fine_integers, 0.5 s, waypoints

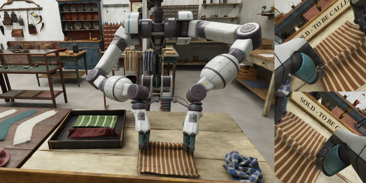R 769 -49 845, 0 0 -100, 99 14 0, 0, tips 22 50 151, 30 69 154, 6 67 152. L 768 158 846, 0 0 -100, -99 13 0, 0, tips 22 -51 151, 30 -70 154, 6 -68 152. Base. Camera 1499 11 1402, -93 -11 -36, -11 99 -2
76854,-4896,84517,20552,23688,14,0,2232,4976,15108,2954,6872,15372,634,6695,15198,76775,15760,84559,-20636,23620,-18,0,2242,-5090,15100,3012,-6956,15378,625,-6771,15193,0,0,0

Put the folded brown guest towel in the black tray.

77188,-4970,90800,20612,23745,-51,0,2411,6657,14489,2914,5560,14859,602,6354,15105,77069,15708,90992,-20652,23628,17,0,2422,-6760,14513,2939,-5623,14849,635,-6521,15087,-14,-12,3
